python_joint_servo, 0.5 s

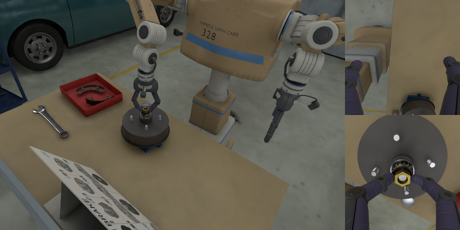R joints 109 5 -129 85 -54 21 -128, 426 -139 166, -1 0 -100, 49 -87 0, 25, tips 0 -20 146, 0 21 146. L joints 128 49 -121 129 -73 17 -9, 311 312 257, 0 -2 -100, 100 8 0, 126, tips 0 75 146, 0 -74 146. Torso joints 576. Base. Camera 975 299 744, -66 -37 -65, -55 83 8
right.servo_j([1.905, 0.088, -2.250, 1.491, -0.944, 0.374, -2.241])
right.gripper.move(0.025)
right.move_thumb(0.000, -0.020, 0.146)
right.move_index(0.000, 0.021, 0.146)
left.servo_j([2.231, 0.857, -2.114, 2.248, -1.275, 0.305, -0.161])
left.gripper.move(0.126)
left.move_thumb(0.000, 0.075, 0.146)
left.move_index(0.000, -0.074, 0.146)
torso.move(0.576)
base.move(0.000, 0.000, 0.000)

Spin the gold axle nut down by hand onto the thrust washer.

right.servo_j([1.846, 0.124, -2.137, 1.470, -1.065, 0.311, -1.712])
right.gripper.move(0.005)
right.move_thumb(0.000, -0.009, 0.143)
right.move_index(0.000, 0.007, 0.142)
left.move_thumb(0.000, 0.074, 0.146)
left.move_index(0.000, -0.073, 0.147)
